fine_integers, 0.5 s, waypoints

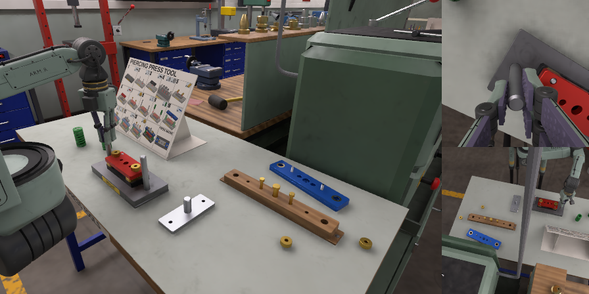R 512 334 113, 0 0 -100, 50 -87 0, 14. Base. Camera 198 -429 485, 65 60 -47, 68 -73 2
51212,33402,11283,30332,8073,51,1411,0,0,0

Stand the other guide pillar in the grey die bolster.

51207,33401,11083,30320,8079,37,2629,-2,-4,0
